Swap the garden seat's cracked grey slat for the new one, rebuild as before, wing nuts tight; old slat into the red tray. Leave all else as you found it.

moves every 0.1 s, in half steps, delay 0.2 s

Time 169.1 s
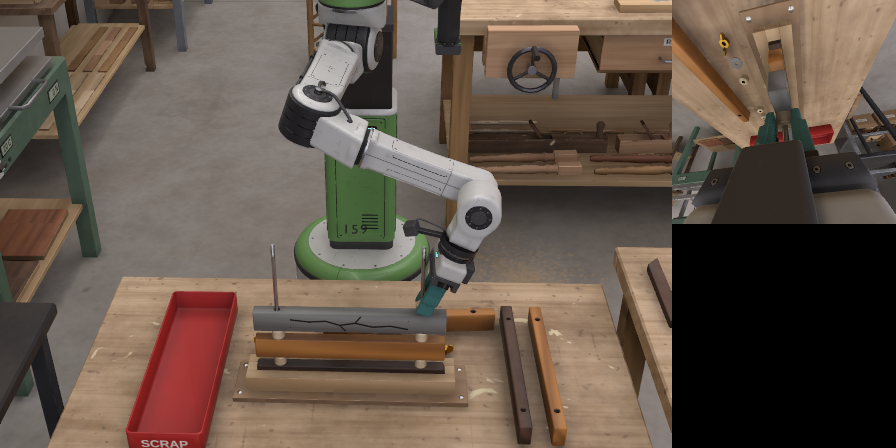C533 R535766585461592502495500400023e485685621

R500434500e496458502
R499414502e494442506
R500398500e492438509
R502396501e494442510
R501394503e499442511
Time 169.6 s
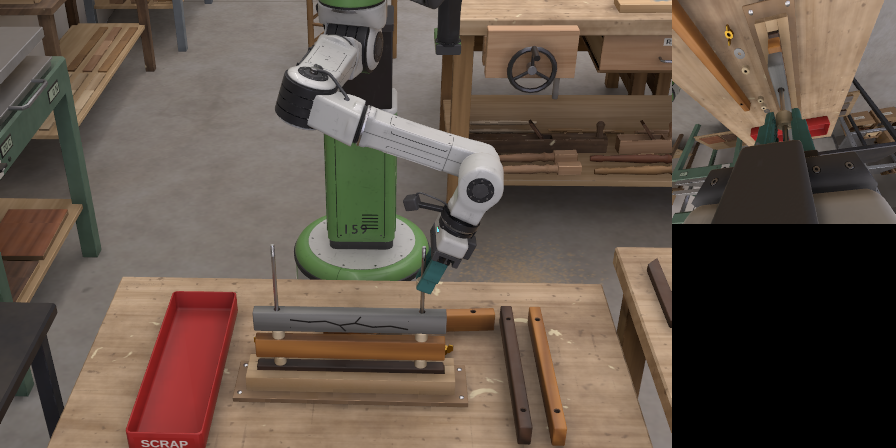C533 R535748585461592501495500400023e483673622

R500398504e497442514
R497416517e491450516
R496436535e484460516
R492464562e471470518
R489490584e466474520
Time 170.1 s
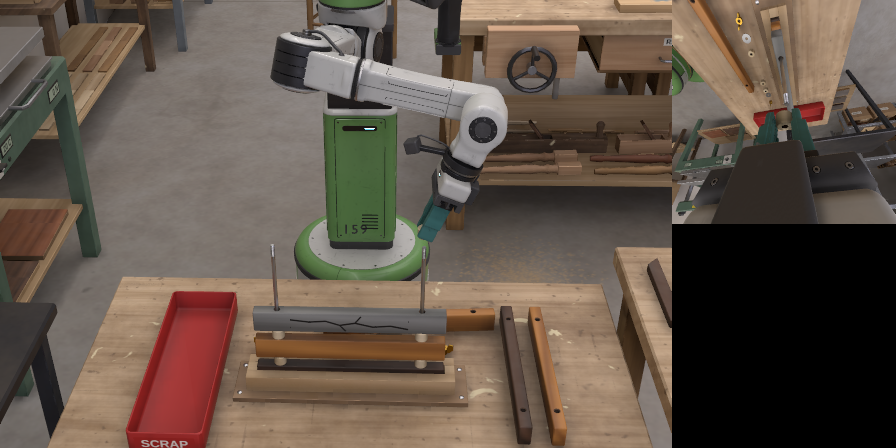C533 R535722590461592501495500400023e481659626

R485516591e462486518
R481538586e463502513
R476566567e465524505
R474586545e471542498
R474596522e476554493
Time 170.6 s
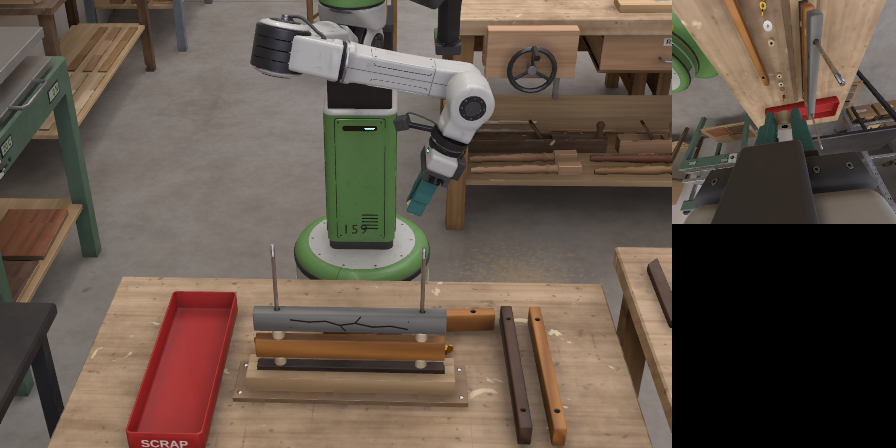C533 R530730610461592501495500400023e471658630

R474600508e482562492
R474604501e483564493
R475604500e484562496
R473602499
R475600500
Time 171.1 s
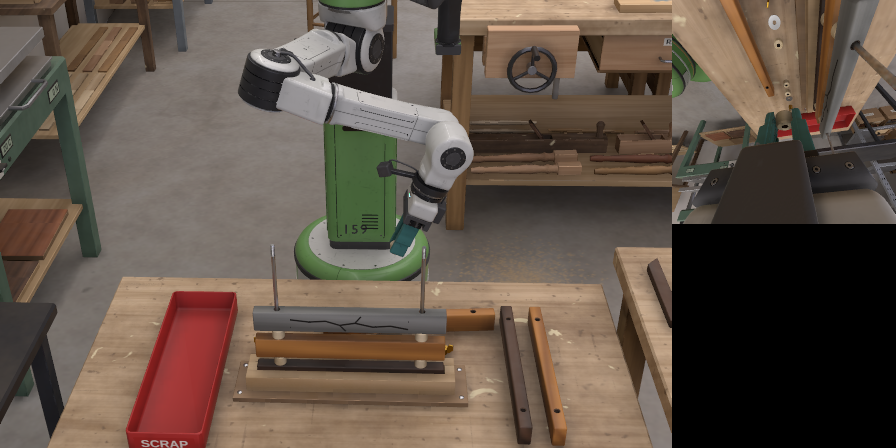C533 R522760613461592502495500400023e467674628

R475600500
R475602500
R475602500e495560504
R477602501e500556504
R486602501e507562504
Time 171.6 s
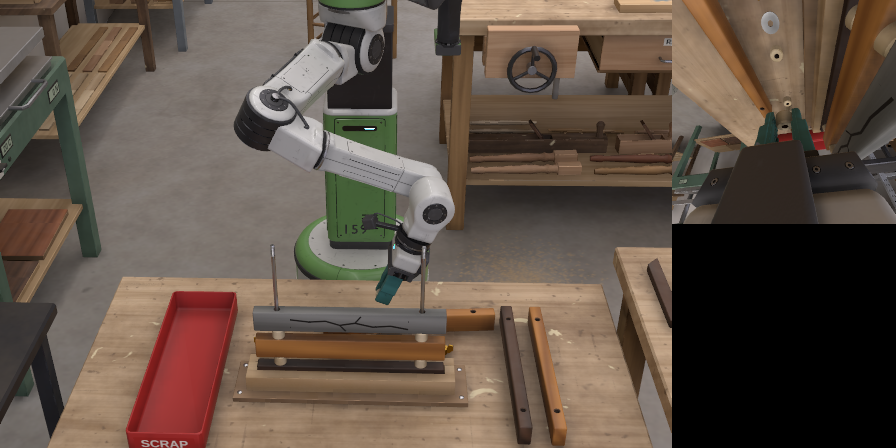C533 R515788613461592502495500400023e464692628

R493598501e514566503
R497582501
R500560500
R500538500
R500522500
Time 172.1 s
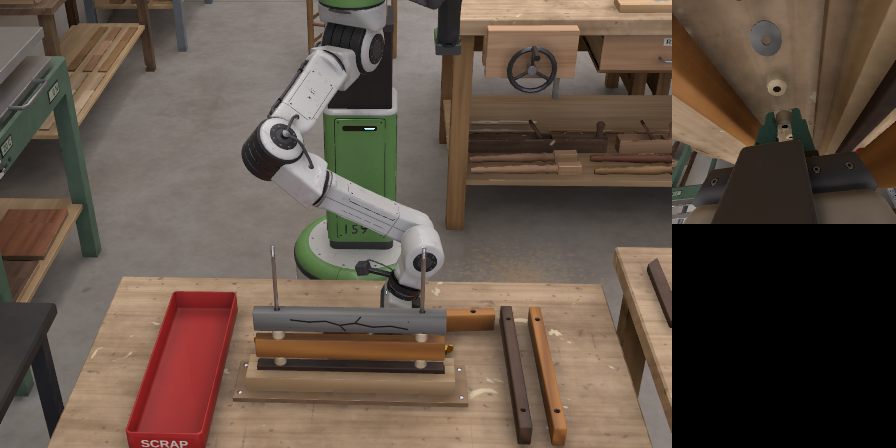C533 R514810613461592502495500400023e467707629

R500508500
hold
hold
R500498500500500500520
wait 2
R500500500
hold
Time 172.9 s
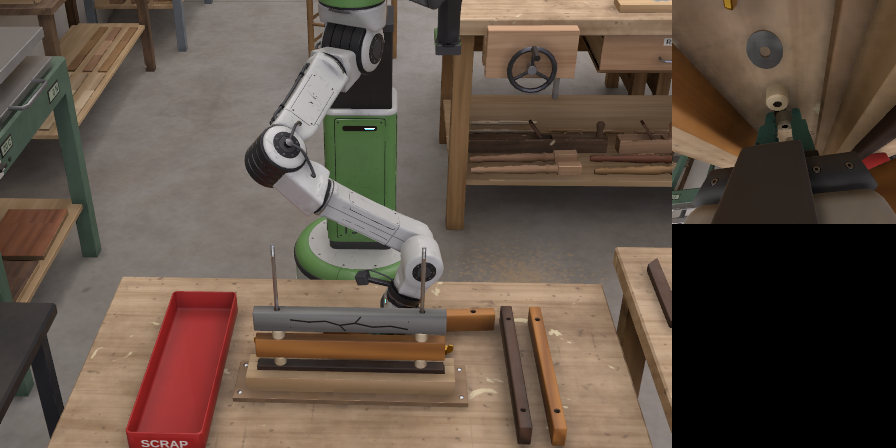C533 R514812613461592502495500400023e468710630

hold
hold
hold
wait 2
R500482500
R500458500
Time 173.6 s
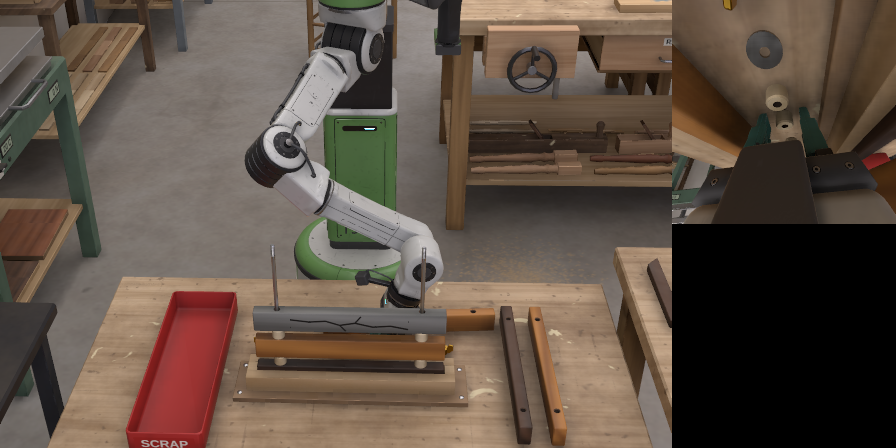C533 R514812613461592502495500400043e468710630

R499430502e484450496
R495410501e476432498
R490398501499500493500e457426510
R484396504500500484500e436428528
R478394506500500479500e427428539
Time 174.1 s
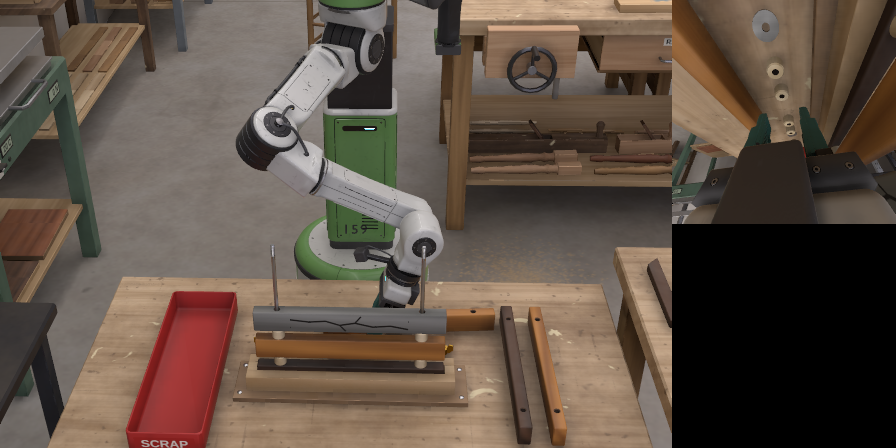C533 R512790613465594501495500400043e461696630

R475396504500500479500
R473400491498500478500
R473406475498500478500
R473424450500500479500e460456542
R475448426499500481500e479474525
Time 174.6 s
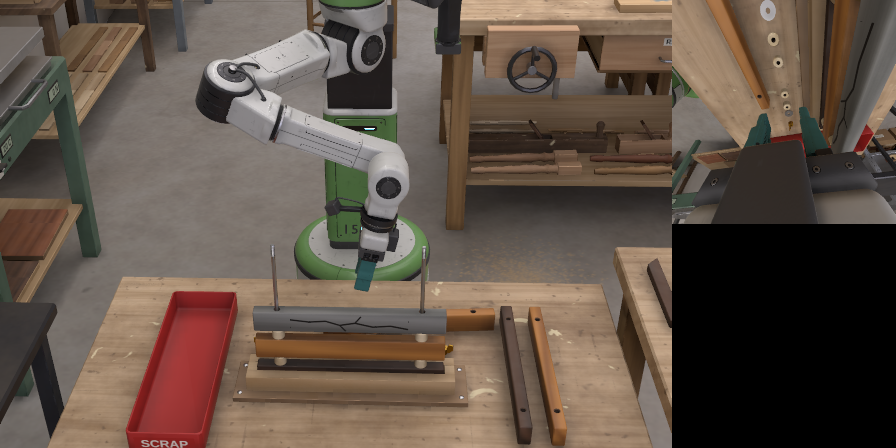C533 R506765611482598500496499400043e442678643

R483474409499500481500e494502506
R488496408499500481500e504522493
R490526428499500486500
R494554453
R497574477499500497500
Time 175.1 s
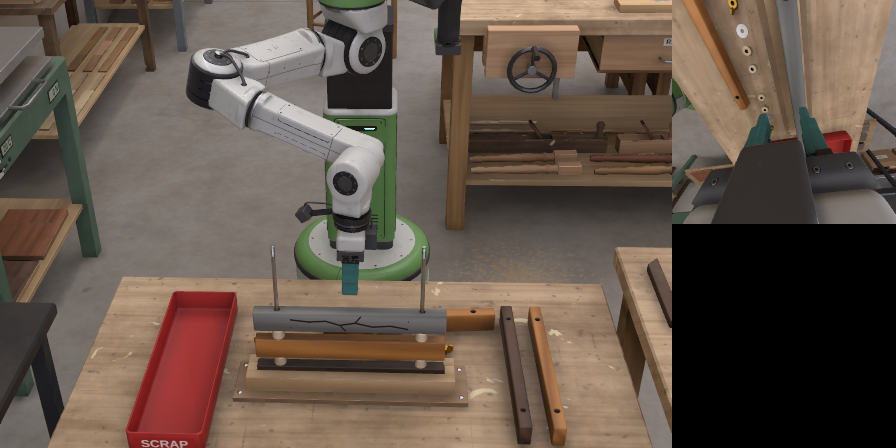C533 R501762588500600500496500400043e440679645

R499580493
R499564502e505538496
R502540501e508518493
R500518500
hold
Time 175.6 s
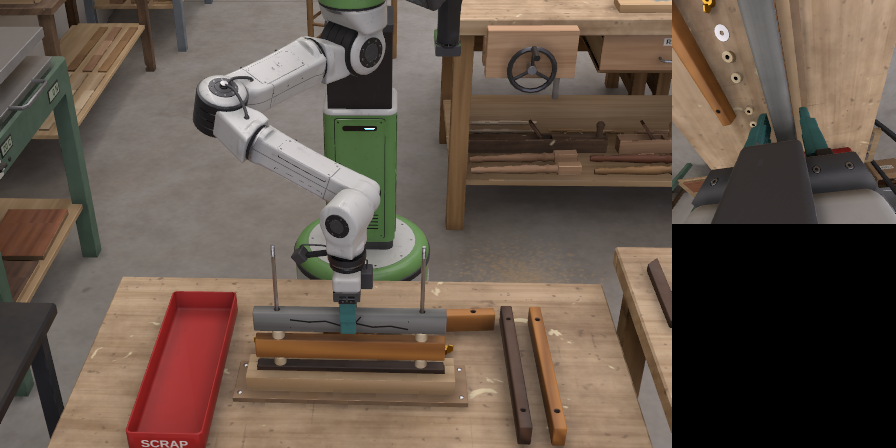C533 R501777587500600500496500400043e442690643

hold
R502496501500500500460
R502498501500500500460
R500500500500500500460
hold
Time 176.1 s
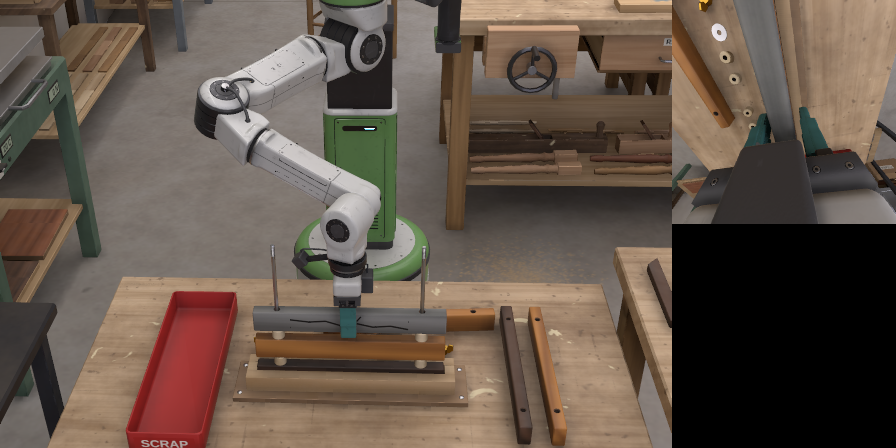C533 R501778587500600500496500400038e443691643

R500498500500500500467
hold
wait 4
R499480502
R499458502
R500428500
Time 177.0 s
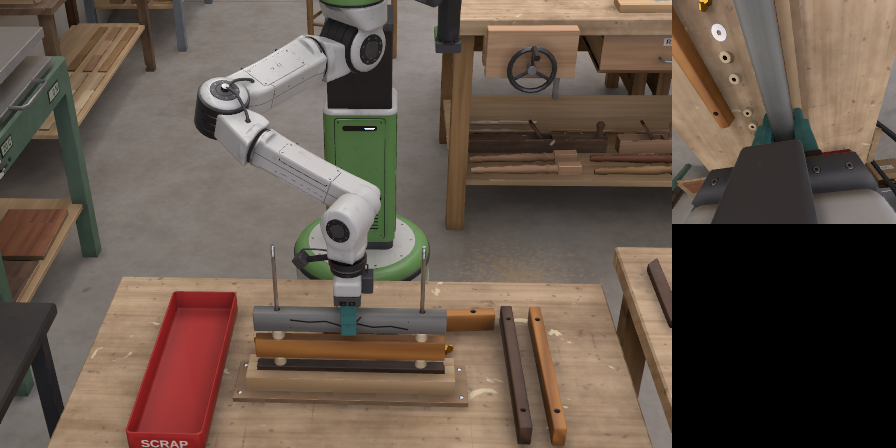C533 R501777587501600500496500400028e442690643

R500406500e493438508
R500392500e494428510
R500388500e500432509
R500386500e501436510
R500388500e502438513
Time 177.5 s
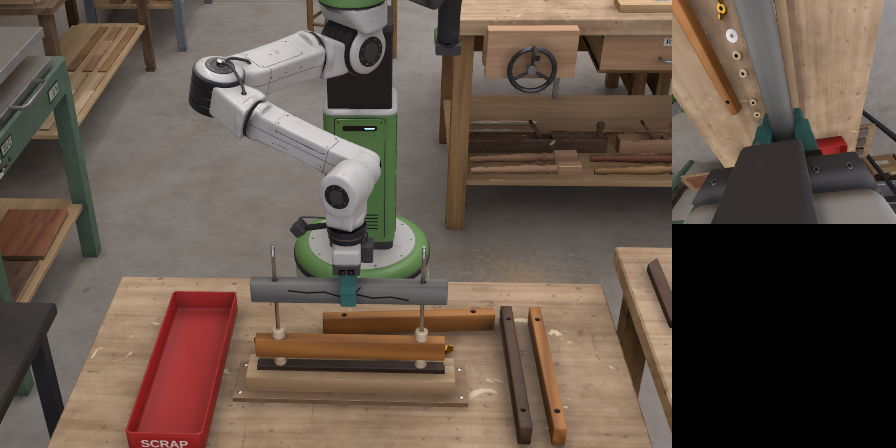C533 R501752587500600500496500400028e441675645

R497392501e504440514
R492398502500502500500e502444517
R472422505500510500500e493456524
R449448508500518500500
R430474511500528500500
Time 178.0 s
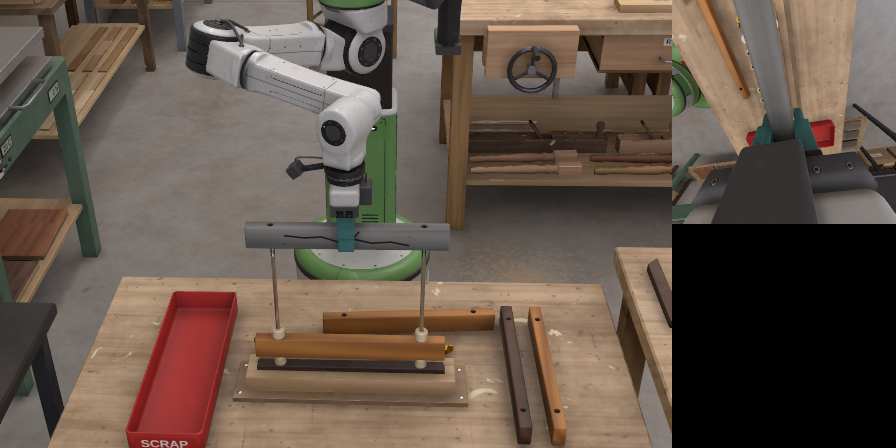C533 R500727587500600500494500400028e440659650

R417490513500536500500
R412498512500538500500e465494549
R411500514500538500500e470490549
R411498514502538501500e473490547
R411498514502538501500e474496545
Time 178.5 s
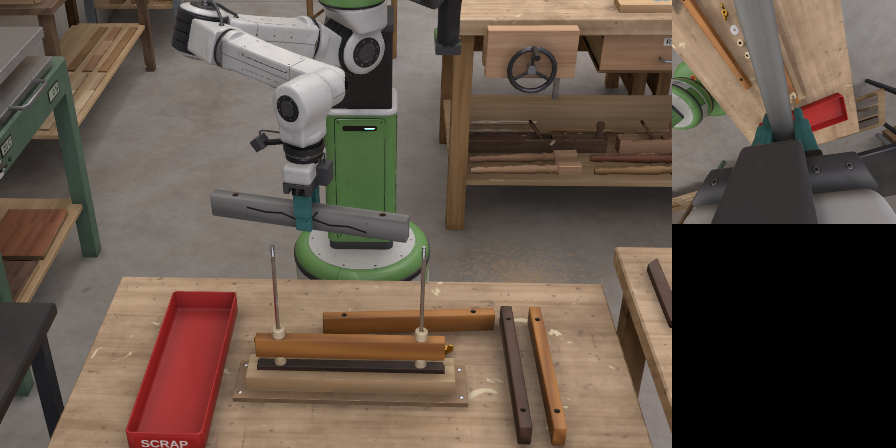C533 R479722590501600500465500406028e431657663

R412498512499538502500e477496544
R411500514499538502500e480496544
R411498514500538500500e482496540
R413498515500538500500e484498537
R414502513500538500500e486502533
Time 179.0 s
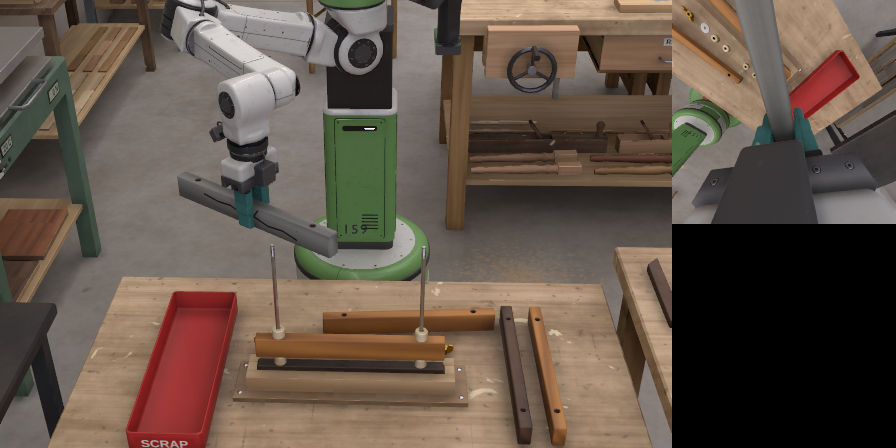C533 R453722594500600500431500427028e425656675

R414508513500538500500e486508529
R417520513500538500500e487512523
R424536512499536502500e487518518
R437562510501530503500e487532511
R451584509500526500500e486544501
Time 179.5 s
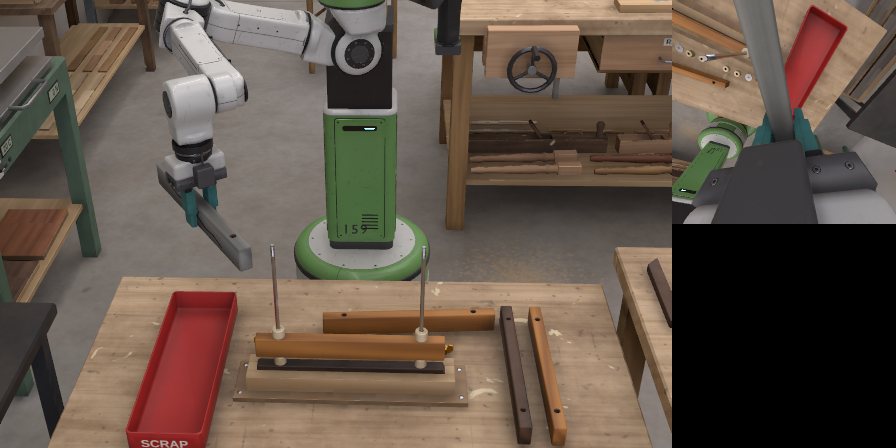C533 R430727597500600500410500456028e421659682

R472600505500524500500e488550498
R487606502499524502500e491554492
R498608499499522502500e493562489
R502608501500522500500e495562488
R502608501500524500500e499560486
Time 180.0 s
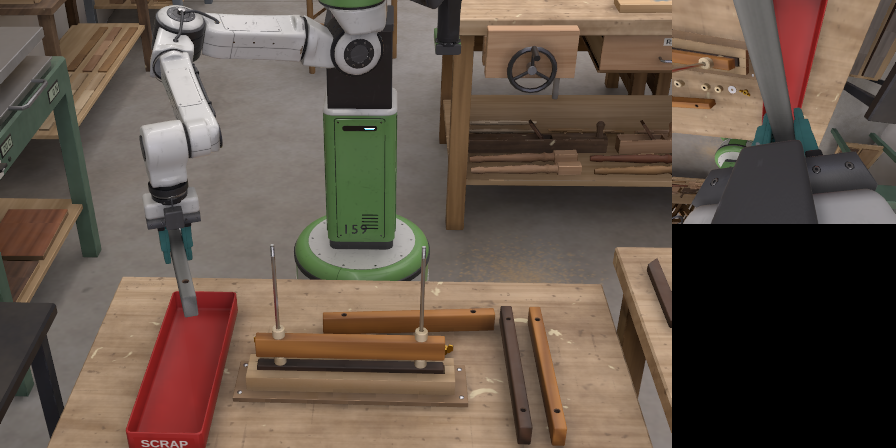C533 R422751598500600500403500477028e418673681

R502608501500524500500e502562485
R500602500500522500500
R500594500499520502500
R502572501499516502500
R502546501498510499500e504526493
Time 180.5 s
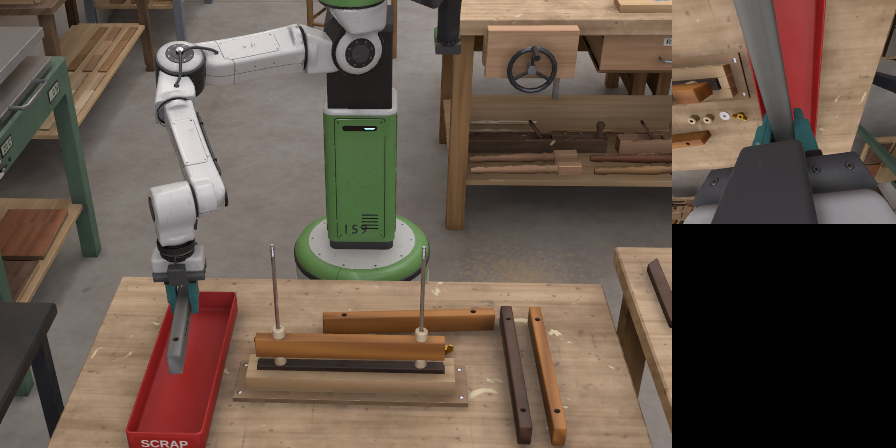C533 R422781598500600501400500498028e418691677

R500518500
hold
R500496500
hold
R500500500
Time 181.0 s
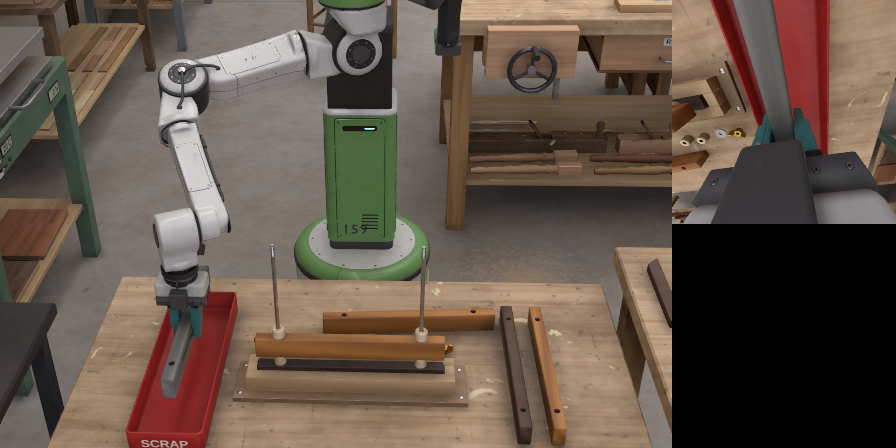C533 R423790598500600500400500504028e419694676

R500510500
R502526501
R502548501
R500564500
R500568500e514544483
R499562502e514536483
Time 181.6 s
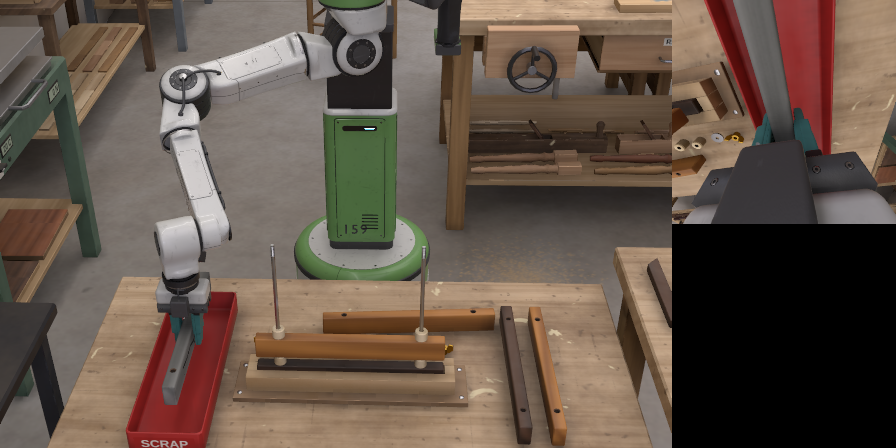C533 R423800598500600500400500504028e421702675

R500544500
R499528502
R500514500
R502512501
hold
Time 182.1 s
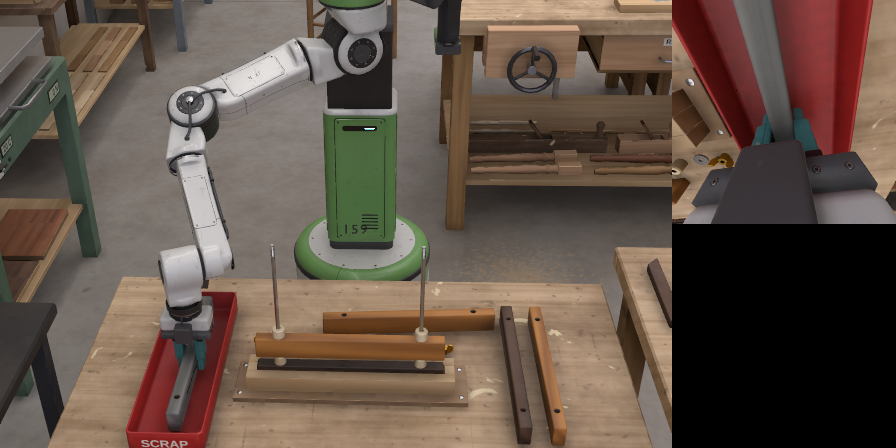C533 R422811598500600500400500504028e423709673

hold
hold
R500498500500502500515
hold
hold
hold
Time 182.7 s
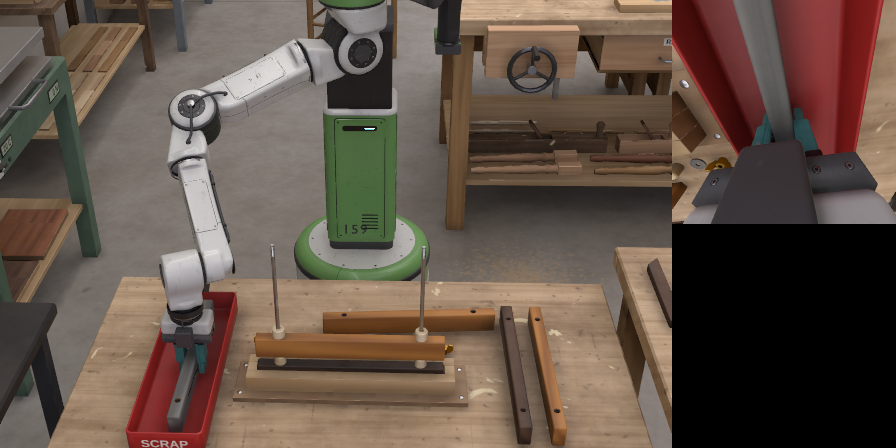C533 R423812598500600500400500505028e424709672

hold
hold
R500500500
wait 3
R500482500
R499460502
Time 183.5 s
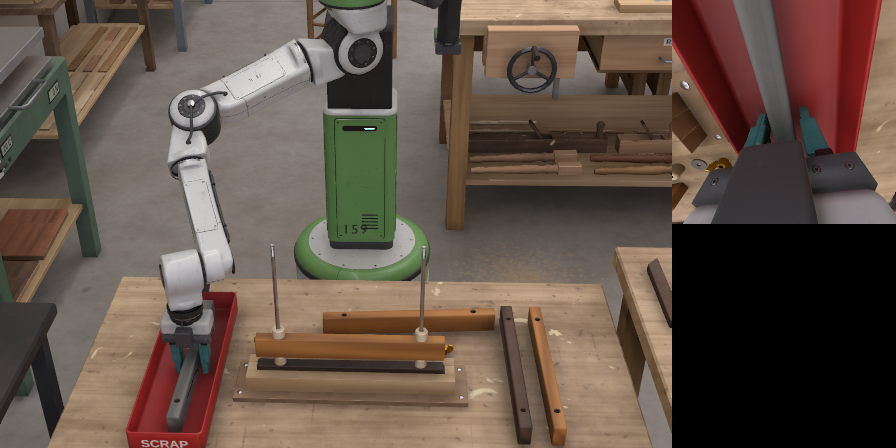C533 R423812598500600500400500505043e424709672

R499432502
R504418505500498500500e480442514
R513426517502492501500
R523448529500486500500
R525474533501484498500
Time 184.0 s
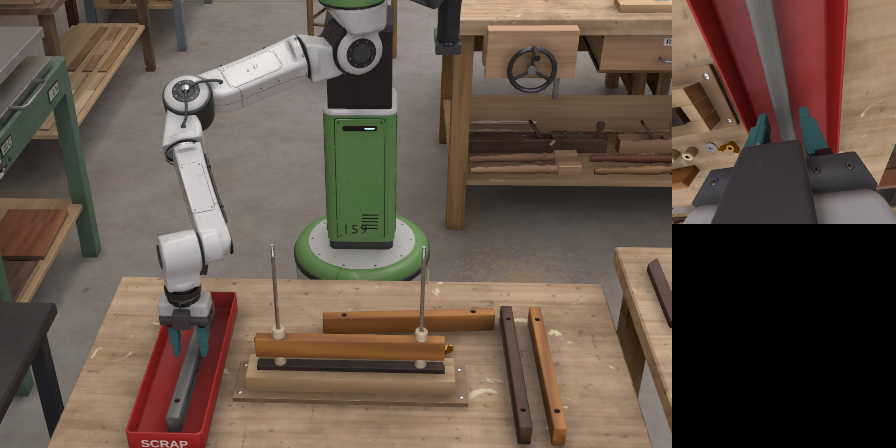C533 R423797599499600500400500504043e419698676

R525490533501482498500
R536498539500476500500
R546500549500470500500
R556502551500464500500e491488527
R564502550500462500500e494486519
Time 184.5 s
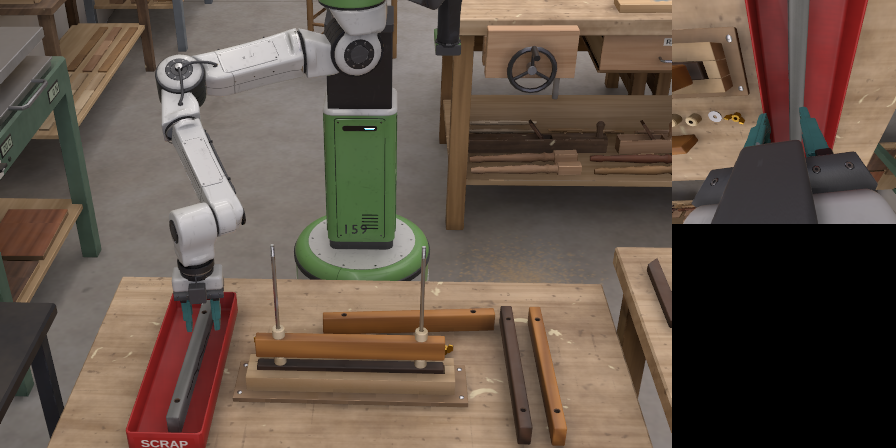C533 R433792610500600500402500482043e416694685

R569502544500462500500e496486511
R572502539501462498500
R574502531501462498500
R578504524500462500500
R581504519502462501500
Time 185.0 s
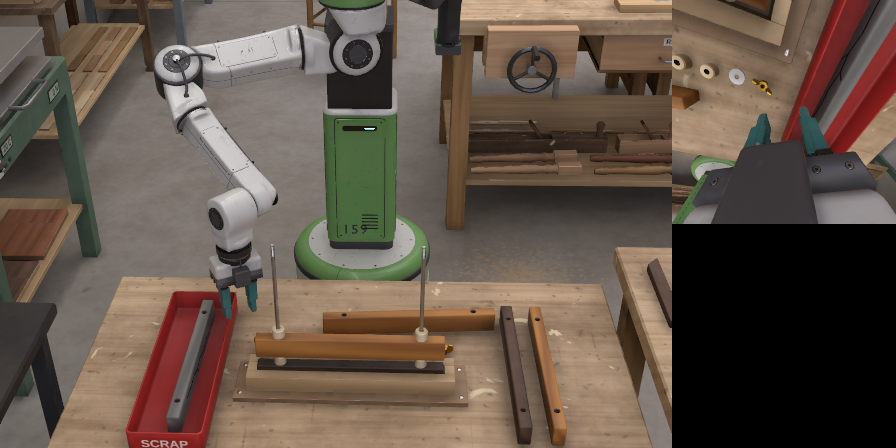C533 R449792621500600500413500451043e415691687

R583504513500462500500
R582504510500462500500e516508456
R582504510501462498500e519506451
R580504509501460498500e523510448
R580504509500462500500e526514446
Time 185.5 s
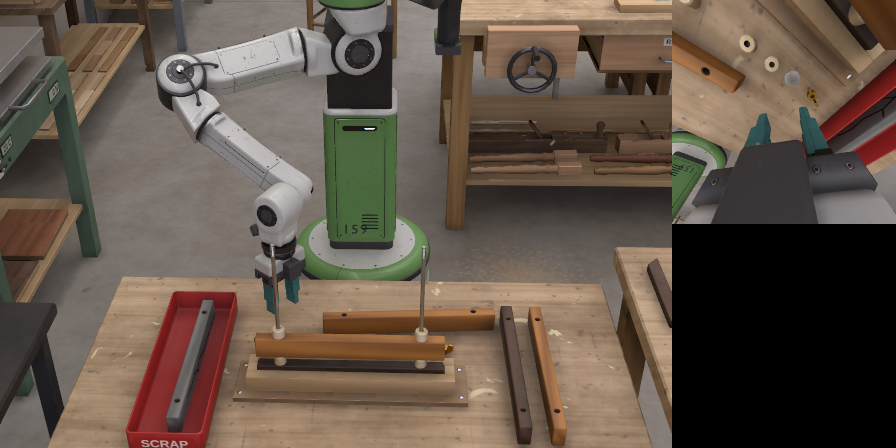C533 R471794625500600500436499424043e419694677

R582502510500462500500e530514443
R582504510500462500500e534514441
R582504510500462500500
R580504509500462500500
R580502509500462500500
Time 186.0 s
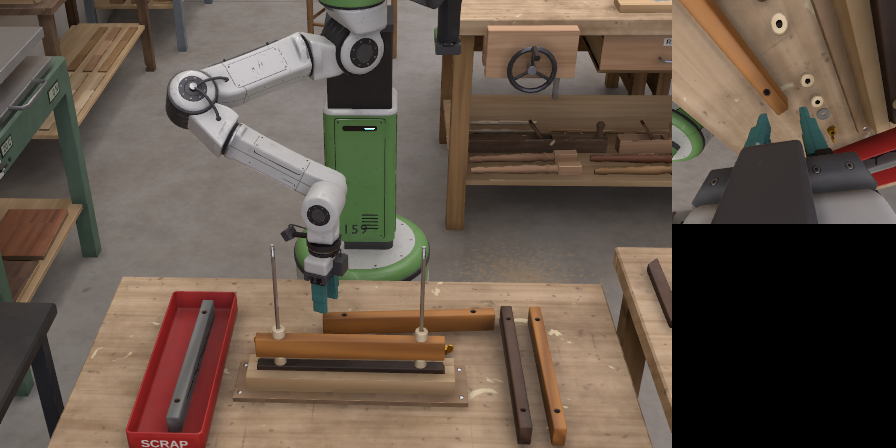C533 R494795628500600500467500405043e427698662

R578502508501464498500
R565502507501470498500
R544502504500480500500
R521502503500490500500
R506500501
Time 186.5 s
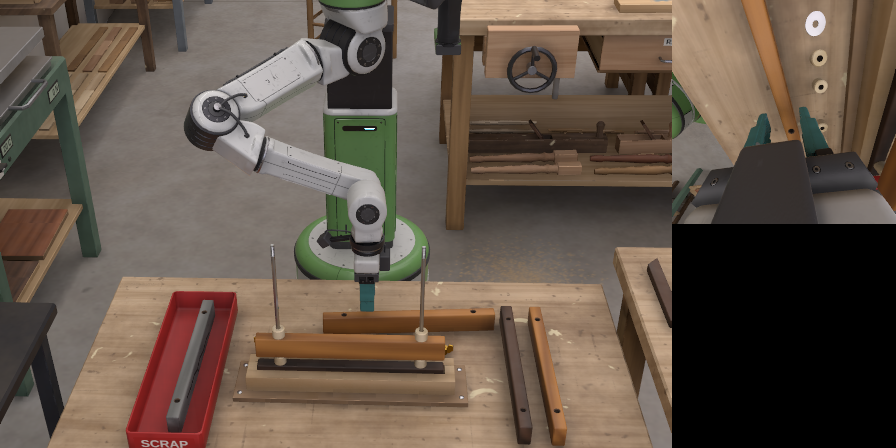C533 R513796630500600500499500400043e438701648

hold
hold
R516506500
R535514499
R559526497498498499500e548534465
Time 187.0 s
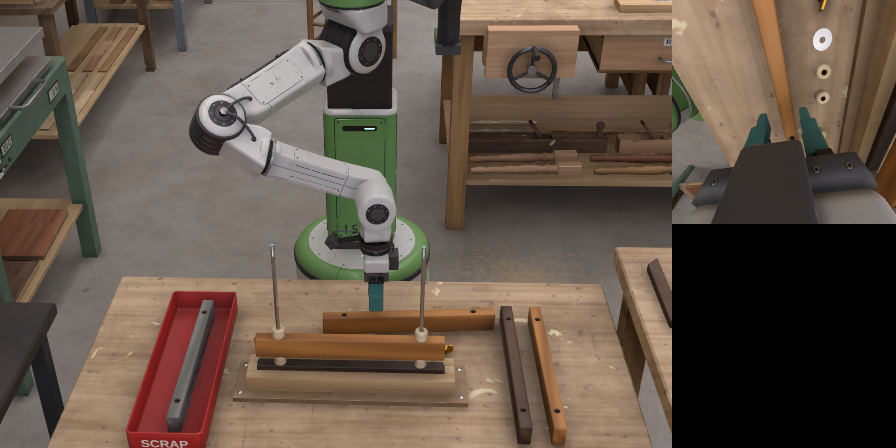C533 R517797630500600500501500400043e440702647

R573538498
R563554499
R541562500
R521550500
R507532499
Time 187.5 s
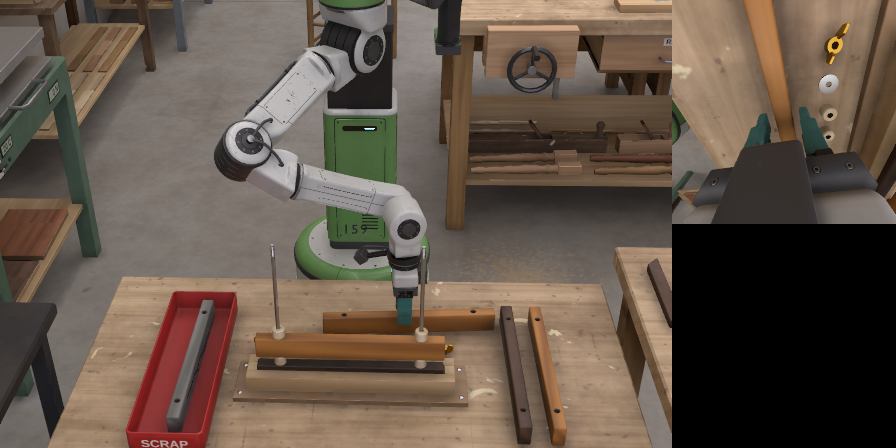C533 R531808630500600500502500400043e453715640

R500516500
hold
R500500500
R500500500500500500460
R500500500500500500460
R500498500500500500460
hold
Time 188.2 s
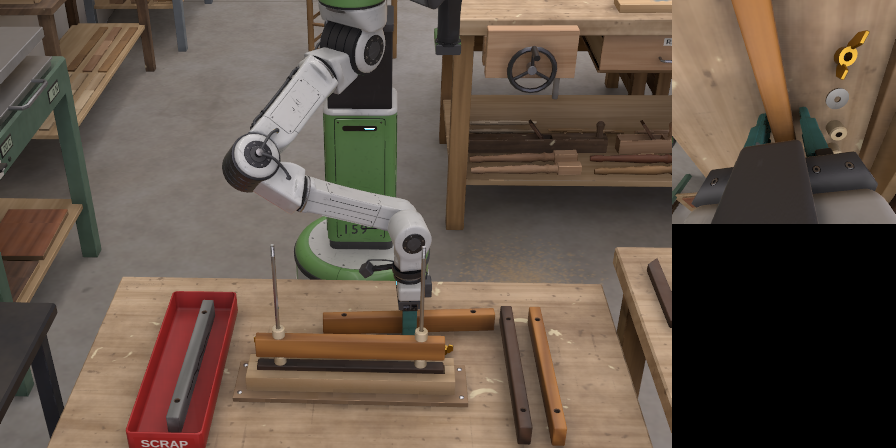C533 R532813630500600500502500400043e455718640

hold
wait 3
R500500500500500500464
hold
hold
hold
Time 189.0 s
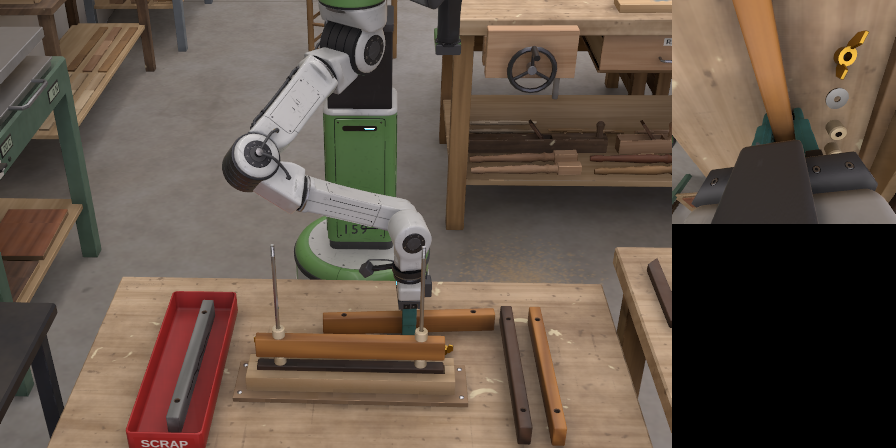C533 R532813630500600500502500400028e455718640

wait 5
R500502500
hold
hold
R500486500
R500466500
R500436500e491454488
R498412499
R493400496
R486398492
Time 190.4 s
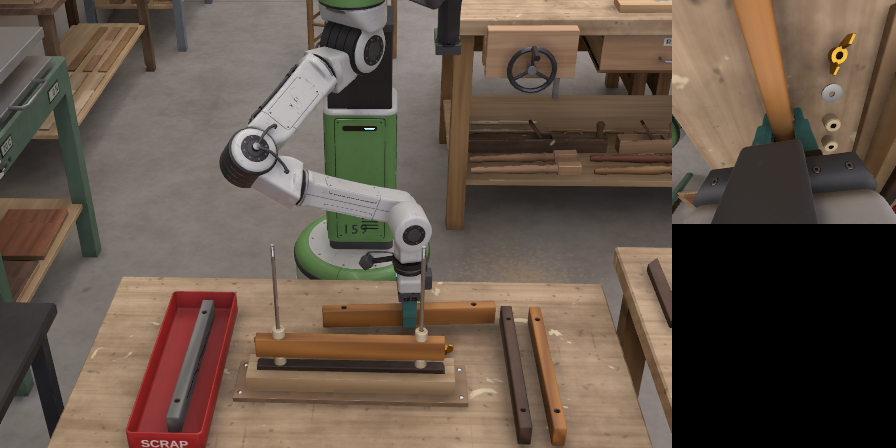C533 R532803630501600499502499400028e452710639

R477398484500502500500
R471400481
R468402479502502501500e473416515
R468404479e473412519
R466404478500502500500e476418526
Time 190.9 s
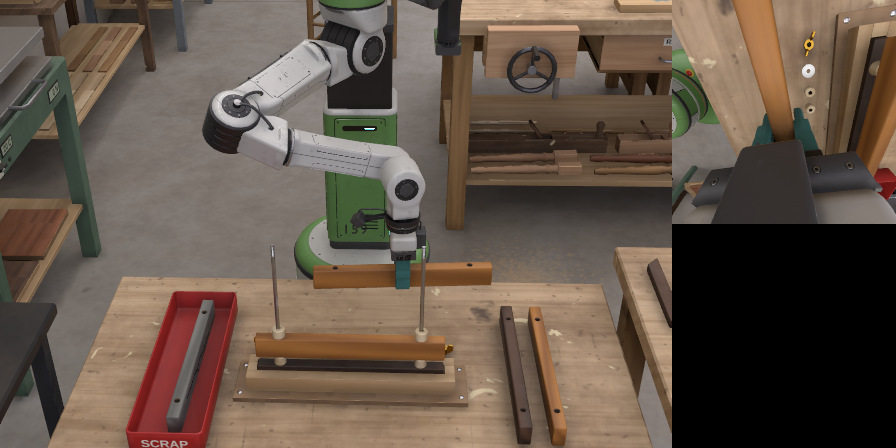C533 R526776626501600499501499400028e445689641

R468404479500502500500e476424530
R468402479500502500500e478426534
R467402477500502500500e482428536
R465404476e483432538
R466406474500502500500
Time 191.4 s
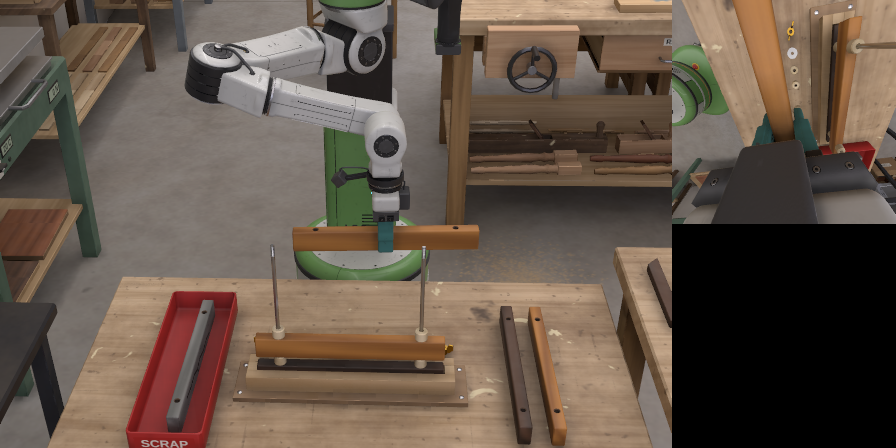C533 R517747620501600500499500400028e438668650

R465412460500504500500
R465422443
R465442427
R466460414499502502500e514490487
R471480410e522500473
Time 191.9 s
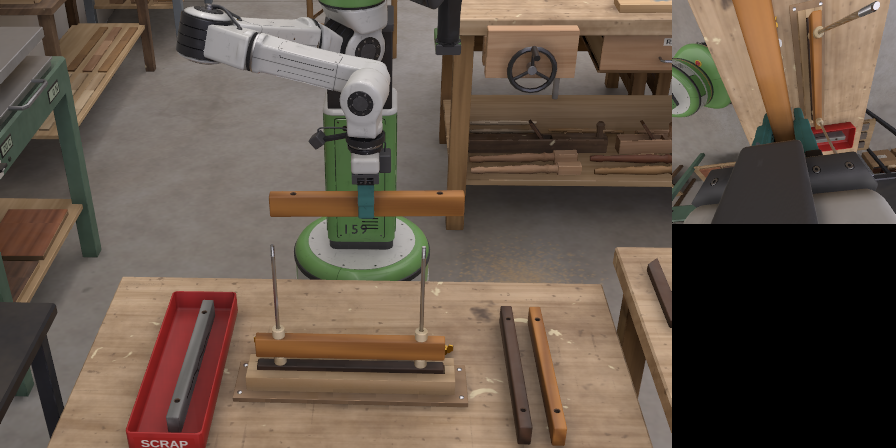C533 R507726607501600500497500400028e436658655

R477492415499502502500e524508470
R484500436500502500500e518512476
R489500459e512508484
R493498480
hold
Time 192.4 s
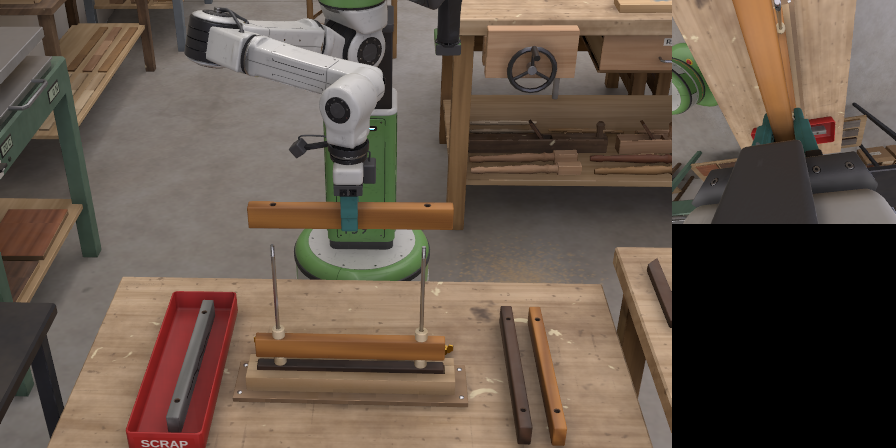C533 R501723588500600500496500400028e441659649

R500500500
hold
R500500500
R502512501
R502526501
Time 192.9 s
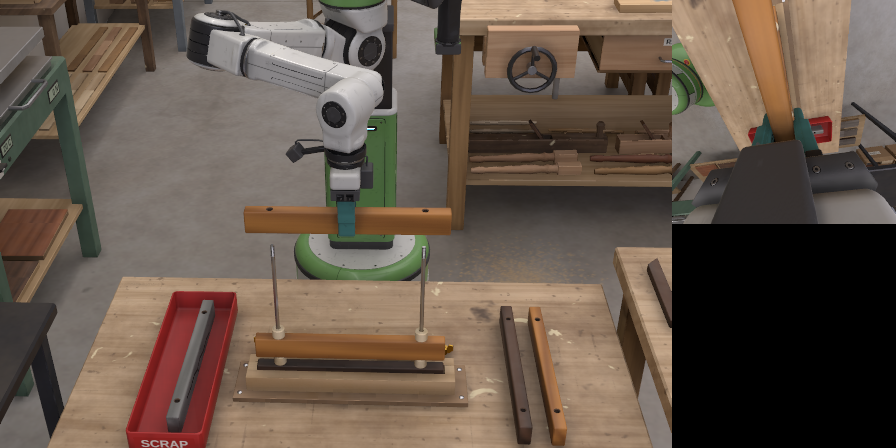C533 R501724587500600500496500400028e442660649

R500532500
R499532502
R500526500
R500516500
R500506500
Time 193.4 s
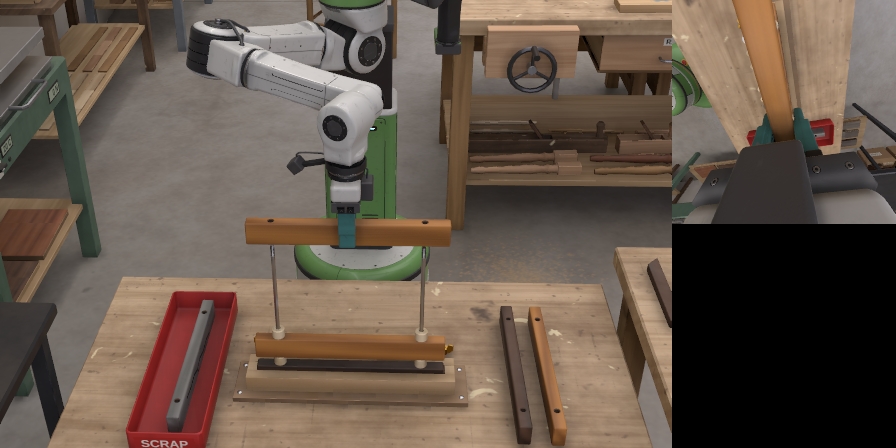C533 R501731587500600500496500400028e441665648

hold
hold
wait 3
R499496502
Re501492503
hold
